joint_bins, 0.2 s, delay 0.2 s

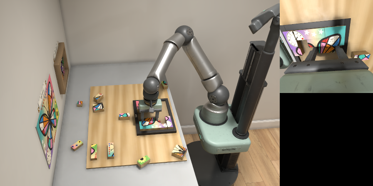R joints 49 40 88 118 -44 68 -32, 436 115 34, 1 0 -100, 100 0 1, 62. Torso joints 307. Base. Camera 597 1153 1066, -8 -77 -63, -100 10 1

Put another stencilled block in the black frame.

129 129 134 117 131 142 120 109 129 128 128 128
